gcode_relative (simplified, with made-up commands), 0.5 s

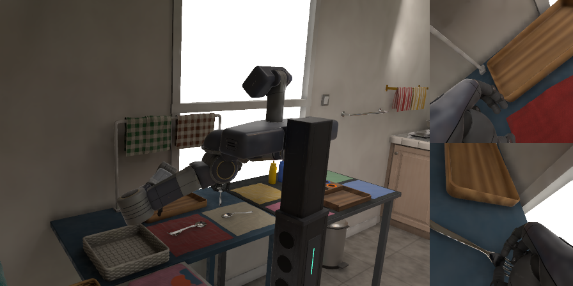R 587 -287 26, 0 0 -100, 66 75 0, 9, tips 18 30 107, 18 63 108, 6 45 66, -10 42 58, -22 41 53. L 459 214 93, 1 -1 -100, -100 10 -1, 39, tips 14 -19 124, 24 -73 125, 6 -74 125, -10 -40 66, -21 -39 60. Base. Camera -714 974 706, 72 -66 -22, -67 -74 4

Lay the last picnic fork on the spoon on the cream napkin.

T1 G91 G1 X-3.2 Y2.4 Z13.7 A0.0 B0.0 C0.0 S0.0
T2 G91 G1 X0.0 Y0.0 Z0.0 A0.0 B0.0 C0.0 S38.7
